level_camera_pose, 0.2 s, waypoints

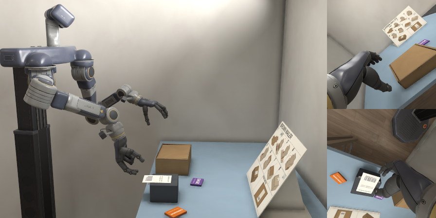R -110 515 1378, 83 51 -22, -46 86 24, 48, tips 15 14 125, 24 78 126, 6 77 125, -10 40 66, -21 39 59. L -40 424 1829, 40 91 -13, -86 42 28, 89, tips 15 5 124, 21 -98 125, 4 -99 125, -13 -99 122, -27 -96 107. Base. Camera 1486, 0 20 98, 100 1 0
R473629594583551478454586524048t500500500i500500500m500500500r500500500l500500500 L490606707540591487414542528089t500500500i500500500m500500500r500500500l500500500 B500500500

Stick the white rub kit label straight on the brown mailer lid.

R470630589586550492450587505033t500510500i500495500m500495500l500500499 Lt500500501l499497498
